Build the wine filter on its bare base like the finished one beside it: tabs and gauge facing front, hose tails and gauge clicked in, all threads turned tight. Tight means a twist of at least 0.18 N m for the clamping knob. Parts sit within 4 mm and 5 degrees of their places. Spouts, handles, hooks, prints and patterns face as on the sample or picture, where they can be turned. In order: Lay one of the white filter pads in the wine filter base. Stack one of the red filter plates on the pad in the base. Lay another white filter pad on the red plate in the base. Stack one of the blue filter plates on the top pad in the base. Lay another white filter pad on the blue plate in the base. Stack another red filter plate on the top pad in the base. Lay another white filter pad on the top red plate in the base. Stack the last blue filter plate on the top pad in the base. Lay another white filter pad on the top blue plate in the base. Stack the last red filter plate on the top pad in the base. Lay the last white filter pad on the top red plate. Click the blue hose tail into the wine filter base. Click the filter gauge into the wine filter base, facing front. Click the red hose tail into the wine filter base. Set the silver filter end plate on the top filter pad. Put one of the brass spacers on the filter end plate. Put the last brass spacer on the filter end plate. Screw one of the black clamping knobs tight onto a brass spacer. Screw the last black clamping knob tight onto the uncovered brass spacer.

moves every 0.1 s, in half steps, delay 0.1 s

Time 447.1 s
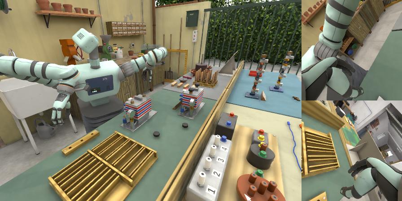C526 R408582378486599497494496400038t512514604i520564605m505565605e339525399 L492577498500600500566500425040t512487604i520434606m505434605e519537545

B493498573
B494499569
B495499564
B495499556
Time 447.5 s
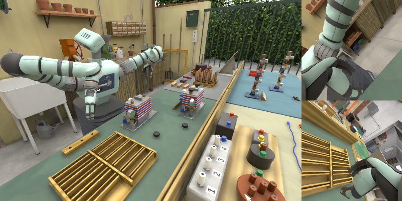C526 R439582389487599493518496402038t512514604i520564605m505565605e369525392 L490577526500600500582500443040t512487604i520434606m505434605e503537581

B496499545
B497499534
B498499522
hold
